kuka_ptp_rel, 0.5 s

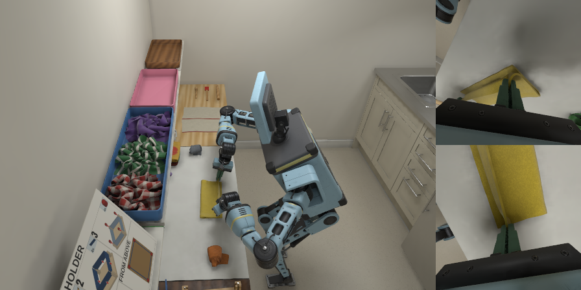R joints 116 38 -94 129 66 -81 7, 429 -104 35, 25 11 -96, 97 -8 24, 3. L joints 97 56 -75 131 69 -66 -160, 440 144 36, 23 -41 -88, 81 58 -6, 3. Torso joints 317. Base. Camera 518 1239 1348, -5 -78 -62, -100 5 2

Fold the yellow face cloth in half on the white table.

R: PTP_REL {A1 0.66, A2 0.06, A3 0.64, A4 -0.90, A5 1.22, A6 -0.06, A7 -1.12}
R: GRIP(4.3)
L: PTP_REL {A1 1.03, A2 -0.65, A3 0.60, A4 -1.21, A5 1.52, A6 -0.67, A7 -0.76}
L: GRIP(4.4)
